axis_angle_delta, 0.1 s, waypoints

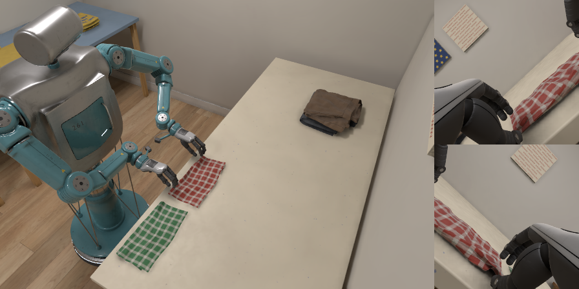R 451 68 817, 58 0 -82, 82 -1 58, 30, tips 15 25 124, 21 69 125, 4 69 126. L 452 271 815, 58 0 -82, -82 0 -58, 29, tips 15 -25 124, 21 -69 125, 4 -69 126. Base. Camera 1017 -534 1852, -35 61 -71, 86 50 0

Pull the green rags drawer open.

right position: -0.4 0.1 0.6; rotation: -0.01 1.00 -0.01 2.5; gripper: 3.0; thumb: 0.0 0.0 0.0; index: -0.1 0.1 0.0; middle: 0.0 0.0 0.0
left position: -0.3 0.0 0.7; rotation: 0.05 1.00 -0.04 2.7; gripper: 3.0; thumb: 0.0 0.1 0.0; index: 0.0 0.0 0.0; middle: 0.0 0.0 0.0
base: -0.1 0.0 0.0
